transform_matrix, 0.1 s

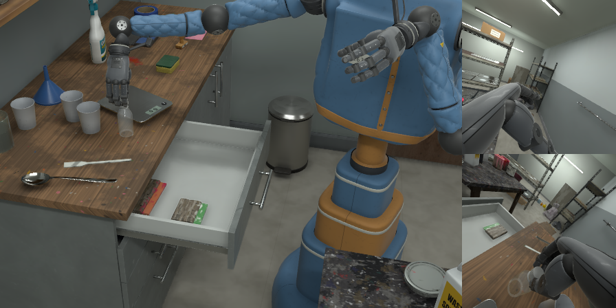R 476 -663 267, 0 0 -100, 87 50 0, 19, tips 17 28 123, 25 64 125, 6 64 125, -14 58 121. L 513 58 629, 54 -72 -43, -84 -49 -24, 96, tips 17 13 122, 29 -106 123, 6 -107 125, -18 -107 121. Camera 1606 475 1168, -69 -45 -57, -56 83 2
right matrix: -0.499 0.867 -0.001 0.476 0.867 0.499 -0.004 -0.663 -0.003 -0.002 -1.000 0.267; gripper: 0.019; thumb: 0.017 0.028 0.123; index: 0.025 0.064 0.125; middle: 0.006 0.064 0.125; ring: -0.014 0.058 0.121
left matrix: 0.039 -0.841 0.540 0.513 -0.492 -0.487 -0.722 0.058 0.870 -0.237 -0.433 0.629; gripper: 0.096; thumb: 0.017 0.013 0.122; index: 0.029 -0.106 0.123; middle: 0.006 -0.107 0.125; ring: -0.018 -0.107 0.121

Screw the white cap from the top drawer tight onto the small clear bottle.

right matrix: -0.499 0.866 0.000 0.476 0.866 0.499 -0.004 -0.664 -0.004 -0.002 -1.000 0.262; gripper: 0.004; thumb: 0.019 0.042 0.119; index: 0.024 0.056 0.123; middle: 0.006 0.059 0.123
